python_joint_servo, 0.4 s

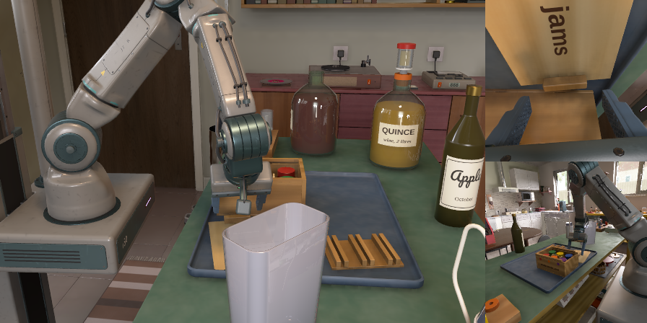R joints -17 37 -56 120 51 81 10, 414 -69 58, -11 56 -82, -98 -19 0, 77. Torso joints 415. Camera 478 -916 466, -6 94 -35, 100 6 -1
arm.servo_j([-0.305, 0.643, -0.982, 2.096, 0.895, 1.410, 0.169])
arm.gripper.move(0.077)
torso.move(0.415)

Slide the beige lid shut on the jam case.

arm.servo_j([-0.305, 0.677, -0.940, 2.130, 0.946, 1.360, 0.140])
